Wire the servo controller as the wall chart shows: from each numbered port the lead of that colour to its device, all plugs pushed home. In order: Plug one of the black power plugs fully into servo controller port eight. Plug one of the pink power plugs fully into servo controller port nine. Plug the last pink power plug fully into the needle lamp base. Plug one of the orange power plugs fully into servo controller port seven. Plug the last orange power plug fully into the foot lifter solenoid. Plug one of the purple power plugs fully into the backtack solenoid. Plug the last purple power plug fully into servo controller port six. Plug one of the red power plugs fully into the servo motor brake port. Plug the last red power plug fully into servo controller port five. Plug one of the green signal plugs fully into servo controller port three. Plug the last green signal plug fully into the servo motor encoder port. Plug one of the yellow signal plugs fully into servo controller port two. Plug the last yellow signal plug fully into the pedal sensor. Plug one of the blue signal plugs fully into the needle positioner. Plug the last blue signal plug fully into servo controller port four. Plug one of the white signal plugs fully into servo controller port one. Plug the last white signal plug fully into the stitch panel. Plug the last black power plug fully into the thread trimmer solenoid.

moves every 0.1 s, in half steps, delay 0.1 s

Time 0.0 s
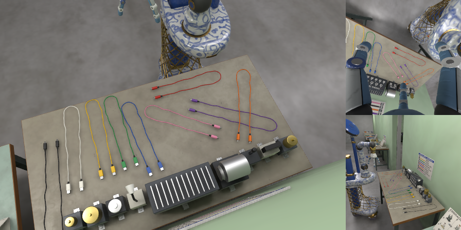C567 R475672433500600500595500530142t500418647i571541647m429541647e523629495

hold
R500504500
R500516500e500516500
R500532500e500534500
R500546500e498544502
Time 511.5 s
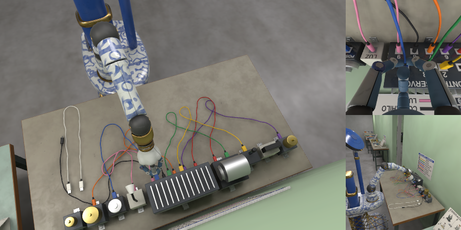C567 R489748293518585450596473490012t500492643i511506646m518490595e446666393

Rt500482499i510510497
Rt500495498i515511500
Rt500504499i510506503
Rt500508500i505502504
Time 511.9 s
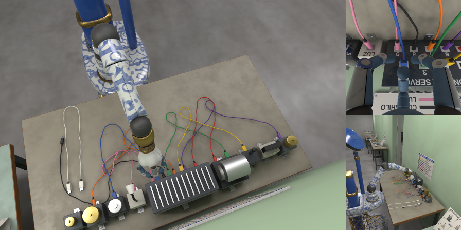C567 R490747291519584449596472490037t500471642i524516643m518490595e446666393

Rt500506500
Rt500503500i499498501
hold
Rt500501500
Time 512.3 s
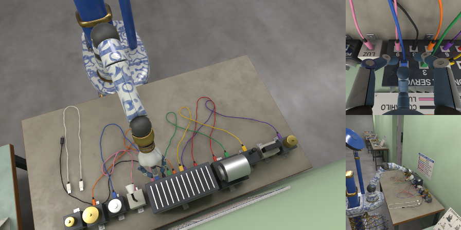C567 R490747291519584449596472490034t500479642i529517647m518490595e446666393

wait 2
R498494504
R497486508
R493476519
R488468531
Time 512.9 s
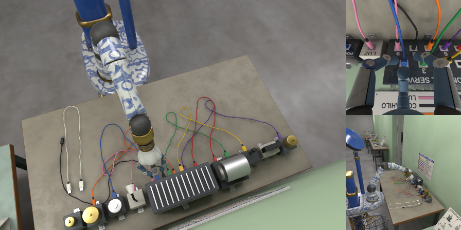C567 R489746292519584449596472490034t500480642i529517647m518490595e446665394

R484464547
R480466558
R480474558
R482482552
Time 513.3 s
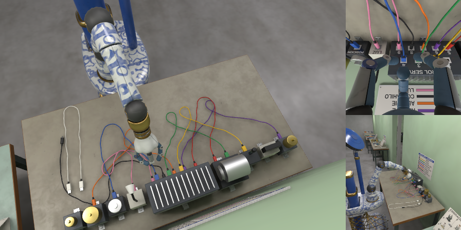C567 R486739301519583448596472490034t500480642i529517647m518490595e441660403

R487490535
R492498521
R497500508
hold
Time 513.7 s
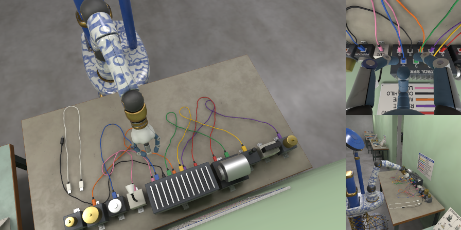C567 R483737310519584449596472490034t500480642i529517647m518490595e438656411

hold
hold
R478500502t500502496i488493490m491505517
R452500504t500497491i491495486m463521536
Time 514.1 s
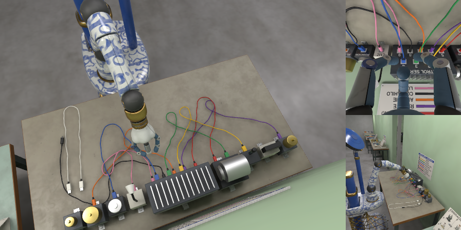C567 R483737310519584449596472490034t500480642i529517647m518490595e438656411

R425502496500502500500m465520532
R411510487m472516520
R404516479500504502500
R404518475
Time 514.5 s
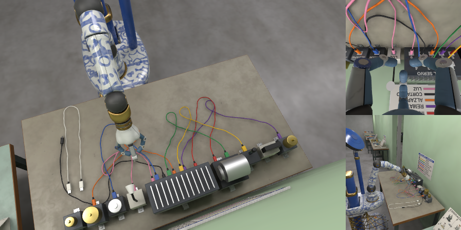C567 R467738308518584448595472489028t500477633i520512633m483510631e433655413

R406520473500504500500
R405522469
R405524469500504500500
R407526467500504502500
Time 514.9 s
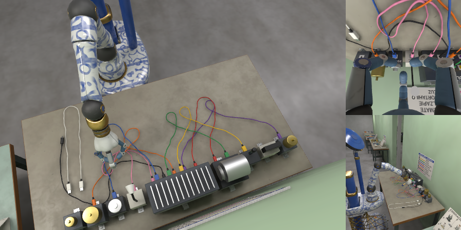C567 R449742303517584448595472487030t500477633i520512633m480511633e429656409

R409528467
R411530465500504500500
R411536465
R415540464498504502500
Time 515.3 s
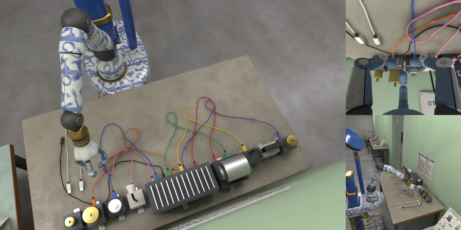C567 R427749294516584448595473484030t500477633i520512633m480511633e423659401

R421546464498504502500e472528452
R431552465
R454548473500502500500
R477536484
